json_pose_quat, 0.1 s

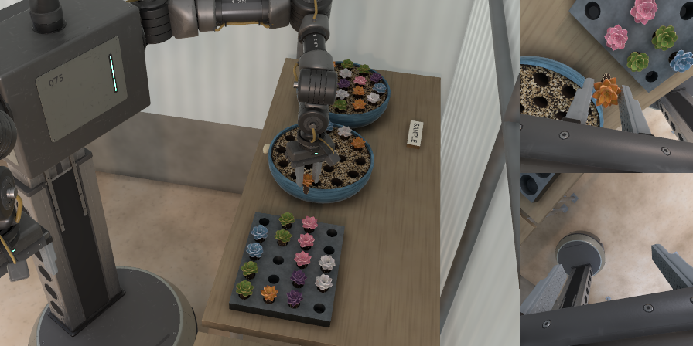R 482 -411 484, 0 0 -100, 0 -100 0, 110. L 486 357 160, 0 0 -100, -50 -86 0, 32. Base. Camera 1128 -640 1289, -45 57 -69, 77 64 2
{"right": {"position": [0.482, -0.411, 0.484], "rotation": [0.000, -1.000, 0.000, 0.000], "gripper": 0.110}, "left": {"position": [0.486, 0.357, 0.160], "rotation": [0.002, 0.965, -0.261, 0.001], "gripper": 0.032}, "base": [0.000, 0.000, 0.000]}

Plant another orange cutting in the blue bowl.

{"right": {"position": [0.482, -0.411, 0.485]}, "left": {"position": [0.466, 0.417, 0.161], "rotation": [0.002, 0.957, -0.290, 0.000], "gripper": 0.031}}
